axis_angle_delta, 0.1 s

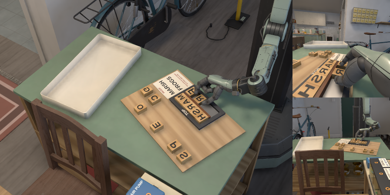R 526 -196 847, 40 -51 -76, -48 -82 30, 25, tips 19 26 149, 19 87 149, 8 52 89, -13 48 80. Camera 1613 183 2130, -57 -35 -75, -46 88 -6

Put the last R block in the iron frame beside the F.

position: -0.7 -1.2 0.0; rotation: 0.79 -0.59 -0.15 0.1; gripper: 2.5; thumb: 0.0 -0.1 0.0; index: 0.0 0.0 0.0; middle: 0.0 0.0 0.1; ring: 0.0 0.0 0.0
